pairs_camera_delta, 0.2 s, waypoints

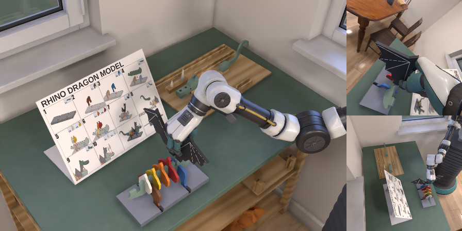R 21 101 1278, -9 67 74, -77 43 -47, 3, tips 15 37 124, 23 55 125, 6 56 125, -10 42 56, -22 42 51. Base. Camera 1152, 3 -72 -70

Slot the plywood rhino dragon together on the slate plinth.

position x=+1 y=+0 z=-1 rotation rx=+0.2 ry=-0.7 rz=+0.7 grip=-3 thumb thumb_x=+1 thumb_y=+13 thumb_z=-5 index index_x=-1 index_y=-7 index_z=-3 middle middle_x=-1 middle_y=-6 middle_z=-3 ring ring_x=+0 ring_y=-1 ring_z=+1 little little_x=+0 little_y=+0 little_z=+0 | base forward=+0 left=+0 turn_left=+0.0
